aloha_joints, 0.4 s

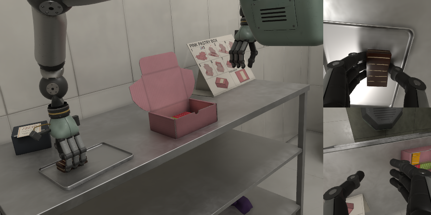R joints 108 65 -113 127 -72 7 63, 416 -265 998, 1 18 -98, 4 98 18, 53, tips 0 -36 145, 23 35 147, 0 35 146, -23 34 147. L joints 89 55 -124 78 -56 7 -60, 527 460 822, -1 0 -100, 100 9 -1, 37, tips 0 28 145, 23 -27 147, 0 -26 147, -23 -26 147. Torso joints 792. Base. Camera -317 743 1214, 76 -59 -29, -63 -77 -10
[1.558, 0.959, -2.162, 1.357, -0.981, 0.114, -1.044, 0.29, 0.000, 0.028, 0.145, 0.023, -0.027, 0.147, 0.000, -0.026, 0.147, -0.023, -0.026, 0.147, 1.889, 1.143, -1.965, 2.222, -1.249, 0.117, 1.105, 0.42, 0.000, -0.036, 0.145, 0.023, 0.035, 0.147, 0.000, 0.035, 0.146, -0.023, 0.034, 0.147, 0.792, 0.000, 0.000, 0.000]

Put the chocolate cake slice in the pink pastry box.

[1.616, 0.988, -2.150, 1.401, -1.044, 0.113, -1.043, 0.25, 0.000, 0.025, 0.145, 0.023, -0.025, 0.147, 0.000, -0.025, 0.147, -0.023, -0.025, 0.147, 1.889, 1.144, -1.965, 2.222, -1.249, 0.116, 1.105, 0.43, 0.000, -0.037, 0.145, 0.023, 0.035, 0.147, 0.000, 0.035, 0.146, -0.023, 0.035, 0.147, 0.792, 0.000, 0.000, 0.000]
